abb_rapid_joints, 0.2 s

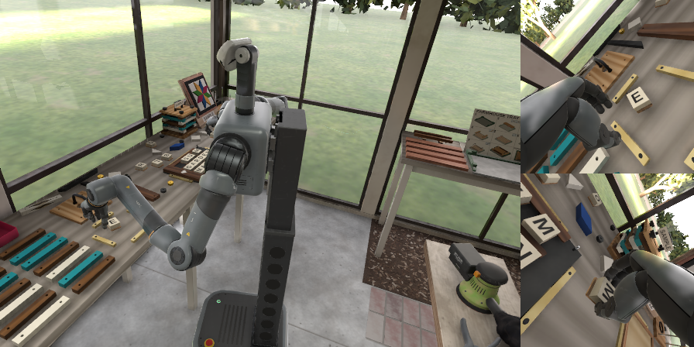R joints -50 67 25 94 55 -31 1, 298 -751 940, -8 -33 -94, 97 -24 0, 35, tips 17 21 123, 26 72 124, 6 72 124, -14 42 56. L joints 13 24 -24 111 29 -74 0, 551 120 935, 0 0 -100, -81 59 0, 45, tips 17 -16 124, 26 -77 125, 6 -78 125, -13 -40 67. Torso joints 746. Base. Camera -53 1026 1744, 3 -86 -51, -99 -8 8
T_ROB_R: MoveAbsJ [-49.6,67.2,25.2,94.4,55.2,-30.7,1.4], vmax, fine, tool0;
T_ROB_R: g_MoveTo 34.7;
T_ROB_R: Set_thumb [16.8,20.7,123.3];
T_ROB_R: Set_index [25.8,71.8,124.4];
T_ROB_R: Set_middle [5.6,71.9,124.3];
T_ROB_R: Set_ring [-13.5,42.4,56.5];
T_ROB_L: MoveAbsJ [12.9,23.9,-24.0,111.3,29.1,-73.8,-0.2], vmax, fine, tool0;
T_ROB_L: g_MoveTo 44.5;
T_ROB_L: Set_thumb [16.6,-16.2,123.6];
T_ROB_L: Set_index [26.3,-76.9,124.6];
T_ROB_L: Set_middle [5.6,-77.5,124.8];
T_ROB_L: Set_ring [-13.1,-40.2,66.6];
Set_torso [746.4];
Set_base [0.0,0.0,0.0];

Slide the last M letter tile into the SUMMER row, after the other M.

T_ROB_R: MoveAbsJ [-51.3,69.6,26.4,94.2,69.5,-27.8,-15.8], vmax, fine, tool0;
T_ROB_R: g_MoveTo 20.2;
T_ROB_R: Set_thumb [19.6,39.7,119.3];
T_ROB_R: Set_index [24.8,62.1,122.5];
T_ROB_R: Set_middle [5.6,62.1,121.3];
T_ROB_R: Set_ring [-13.5,43.2,56.5];
T_ROB_L: g_MoveTo 44.8;
T_ROB_L: Set_thumb [16.6,-15.5,123.5];
T_ROB_L: Set_index [26.2,-77.1,124.6];
T_ROB_L: Set_middle [5.6,-76.9,124.8];
T_ROB_L: Set_ring [-13.1,-40.2,66.7];
